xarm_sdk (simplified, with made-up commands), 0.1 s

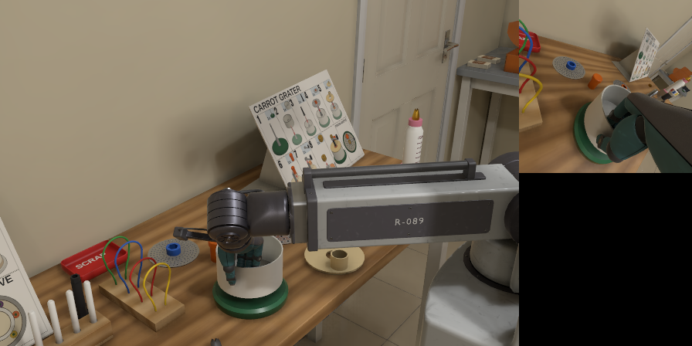R 493 230 971, 2 3 -100, 50 -87 -2, 0, tips 15 41 121, 20 57 121, 4 53 122, -13 51 120, -28 54 107. Base. Camera -124 890 1635, 57 -69 -44, -78 -63 -2
arm.set_servo_cartesian([492.8, 230.1, 971.2, -179.1, -1.9, 29.9])
arm.set_gripper_position(0)
arm.move_thumb(15.0, 40.9, 121.2)
arm.move_index(20.2, 56.7, 121.5)
arm.move_middle(3.7, 52.6, 121.5)
arm.move_ring(-12.8, 51.4, 120.1)
arm.move_little(-27.6, 53.5, 107.0)
base.move(0.0, 0.0, 0.0)

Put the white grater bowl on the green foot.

arm.set_servo_cartesian([492.4, 228.9, 962.8, -178.9, -2.2, 29.5])
arm.move_thumb(14.8, 55.0, 115.2)
arm.move_index(20.2, 45.7, 117.5)
arm.move_middle(4.1, 50.6, 120.7)
arm.move_ring(-12.4, 49.0, 119.2)
arm.move_little(-29.0, 52.3, 106.9)
